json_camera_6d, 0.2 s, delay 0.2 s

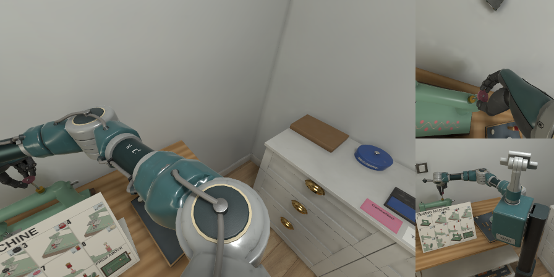R -588 131 564, 6 71 70, -31 -66 69, 25, tips 16 26 125, 24 65 125, 6 67 126, -10 43 56, -22 42 51. Base. Head -80 43. Camera 756, 0 -73 -68
{"arm": {"position": [-0.588, 0.131, 0.564], "rotation": [-0.949, 0.260, -0.180, -0.310, -0.657, 0.687], "gripper": 0.025, "thumb": [0.016, 0.026, 0.125], "index": [0.024, 0.065, 0.125], "middle": [0.006, 0.067, 0.126], "ring": [-0.010, 0.043, 0.056], "little": [-0.022, 0.042, 0.051]}, "base": [0.000, 0.000, 0.000], "head": [-1.398, 0.745]}

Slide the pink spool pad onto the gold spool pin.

{"arm": {"position": [-0.588, 0.132, 0.565], "rotation": [-0.949, 0.260, -0.180, -0.310, -0.657, 0.687], "gripper": 0.010, "thumb": [0.014, 0.036, 0.123], "index": [0.023, 0.061, 0.125], "middle": [0.007, 0.060, 0.123], "ring": [-0.010, 0.043, 0.056], "little": [-0.022, 0.041, 0.052]}, "base": [0.000, 0.000, 0.000], "head": [-1.398, 0.745]}
